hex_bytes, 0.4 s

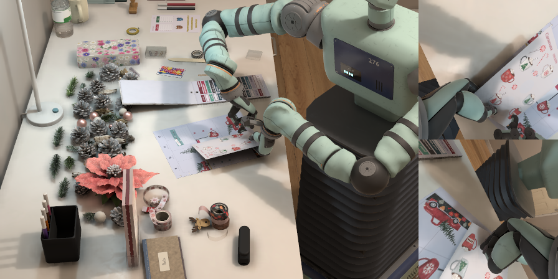R 93 1259 1548, -20 94 -28, 97 22 3, 0, tips 18 37 68, 15 39 104, 5 37 63. L 126 1272 1519, -40 46 79, -22 -89 40, 0, tips 13 -34 103, 18 -40 105, 3 -41 103. Camera 1300, 0 64 77, 100 0 0

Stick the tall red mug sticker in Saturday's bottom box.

7FD820863800800800FFF8008008007F48087F6800800800800800800800800800FFF800800800800800800800800800
